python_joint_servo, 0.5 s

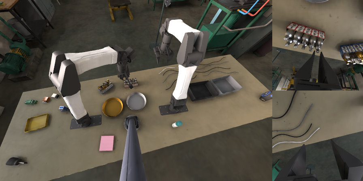R joints 0 26 74 81 89 0, 397 -295 115, -2 2 -100, -1 100 2, 75. L joints 51 19 91 60 107 59, 308 16 79, 33 6 -94, -16 99 1, 16. Camera -95 -10 627, 48 -7 -88, -15 -99 0
right.servo_j([0.009, 0.453, 1.294, 1.419, 1.555, -0.005])
right.gripper.move(0.075)
left.servo_j([0.894, 0.337, 1.583, 1.053, 1.876, 1.023])
left.gripper.move(0.016)

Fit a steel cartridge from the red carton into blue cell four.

left.servo_j([0.894, 0.340, 1.609, 1.025, 1.875, 1.025])
